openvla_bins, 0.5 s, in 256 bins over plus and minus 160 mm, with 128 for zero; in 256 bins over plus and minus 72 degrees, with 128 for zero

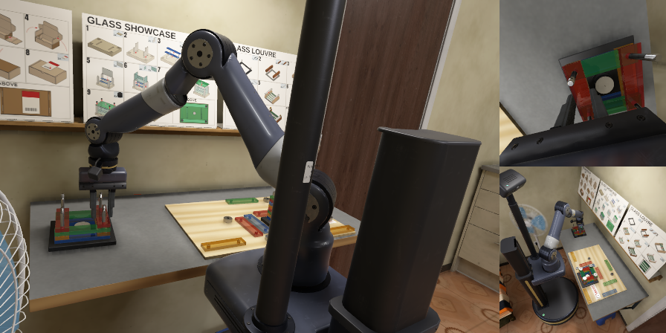R -394 123 901, -14 96 26, -88 0 -48, 29. Base. Camera 463, 14 -96 -26

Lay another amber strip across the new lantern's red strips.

129 125 127 129 128 128 102 128 128 128
